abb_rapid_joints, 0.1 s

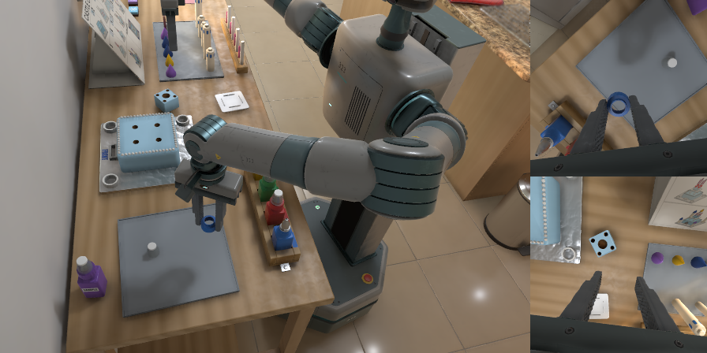R joints 124 79 -104 112 -77 105 -130, 458 -498 1067, 0 0 -100, -26 -96 0, 56. L joints 123 28 -124 104 115 -69 109, 590 146 1004, 1 0 -100, 73 -69 1, 37. Torso joints 658. Base. Camera 768 632 1767, -35 -55 -75, -89 45 9
T_ROB_R: MoveAbsJ [124.3,78.8,-104.2,112.5,-76.6,105.2,-130.0], vmax, fine, tool0;
T_ROB_R: g_MoveTo 56.2;
T_ROB_L: MoveAbsJ [123.1,28.0,-123.6,103.9,115.1,-68.6,109.2], vmax, fine, tool0;
T_ROB_L: g_MoveTo 36.6;
Set_torso [658.4];
Set_base [0.0,0.0,0.0];

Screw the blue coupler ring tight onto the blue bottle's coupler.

T_ROB_R: MoveAbsJ [124.2,78.8,-104.2,112.5,-76.7,105.1,-130.1], vmax, fine, tool0;
T_ROB_L: MoveAbsJ [129.9,32.7,-125.8,116.2,116.1,-67.0,125.6], vmax, fine, tool0;
T_ROB_L: g_MoveTo 0.3;
